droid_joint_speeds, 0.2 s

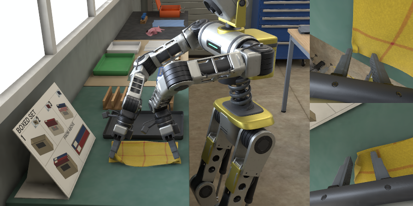R joints 60 15 -87 78 -140 59 -81, 535 4 28, 45 19 -87, -36 -85 -37, 38. L joints 89 2 -131 96 -83 77 -109, 306 98 27, -18 47 -87, -37 -85 -38, 37. Torso joints 462. Base. Camera 786 1311 826, -29 -87 -40, -95 32 -3

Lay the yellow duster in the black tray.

[0.02, -0.39, 0.01, -0.47, 0.02, -0.04, -0.02, 0.65, -0.16, 0.45, 0.20, 0.06, -0.34, 0.24, -0.12, 0.66, 0.014, 0.000, 0.000, 0.00]
